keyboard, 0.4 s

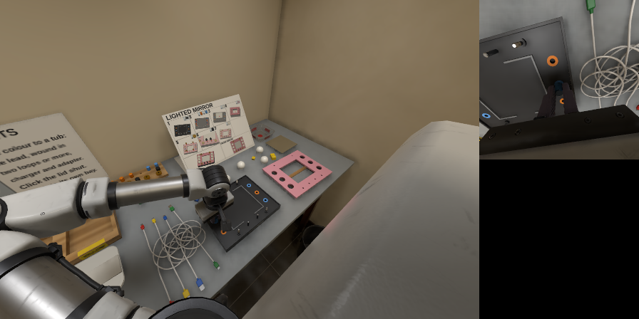R -85 527 305, -11 99 13, -78 0 -63, 15. Base. Head -38 40. Camera 574, 0 65 76, 100 0 0

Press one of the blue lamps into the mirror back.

> f8 x7
